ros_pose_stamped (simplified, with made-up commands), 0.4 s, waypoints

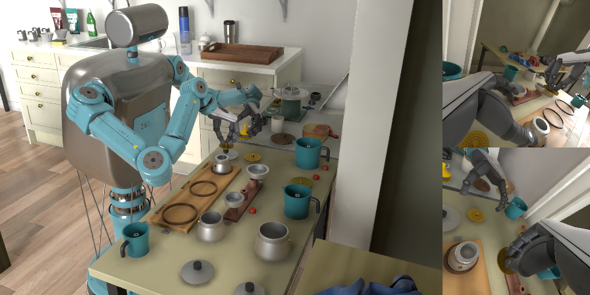R 439 23 166, 0 0 -100, 77 64 0, 3, tips 16 37 124, 24 54 125, 6 56 125. L 426 187 141, -31 -84 -44, -94 35 0, 78, tips 15 -1 125, 23 -93 126, 6 -93 125. Base. Camera 961 -1095 740, -39 81 -44, 90 43 -2
right_pose: {position: {x: 0.4391, y: 0.0230, z: 0.1661}, orientation: {x: 0.425, y: 0.905, z: -0.001, w: 0.001}}
right_gripper: {position: 0.0032}
right_thumb: {thumb_x: 0.0159, thumb_y: 0.0372, thumb_z: 0.1240}
right_index: {index_x: 0.0242, index_y: 0.0545, index_z: 0.1249}
right_middle: {middle_x: 0.0063, middle_y: 0.0564, middle_z: 0.1251}
left_pose: {position: {x: 0.4255, y: 0.1867, z: 0.1414}, orientation: {x: 0.485, y: -0.698, z: 0.302, w: 0.433}}
left_gripper: {position: 0.0777}
left_thumb: {thumb_x: 0.0149, thumb_y: -0.0005, thumb_z: 0.1248}
left_index: {index_x: 0.0235, index_y: -0.0929, index_z: 0.1256}
left_middle: {middle_x: 0.0062, middle_y: -0.0934, middle_z: 0.1251}
base: {forward: 0.0000, left: 0.0000, turn_left: 0.000}

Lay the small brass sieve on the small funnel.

right_pose: {position: {x: 0.3996, y: 0.0756, z: 0.1229}, orientation: {x: 0.390, y: 0.921, z: -0.001, w: -0.003}}
right_gripper: {position: 0.0000}
right_thumb: {thumb_x: 0.0158, thumb_y: 0.0438, thumb_z: 0.1220}
right_index: {index_x: 0.0233, index_y: 0.0524, index_z: 0.1242}
right_middle: {middle_x: 0.0063, middle_y: 0.0531, middle_z: 0.1238}
left_pose: {position: {x: 0.4308, y: 0.2079, z: 0.1377}, orientation: {x: 0.493, y: -0.640, z: 0.358, w: 0.469}}
left_gripper: {position: 0.0778}
left_thumb: {thumb_x: 0.0148, thumb_y: -0.0006, thumb_z: 0.1248}
left_index: {index_x: 0.0234, index_y: -0.0931, index_z: 0.1256}
left_middle: {middle_x: 0.0061, middle_y: -0.0929, middle_z: 0.1259}
base: {forward: -0.0001, left: -0.0001, turn_left: 0.000}
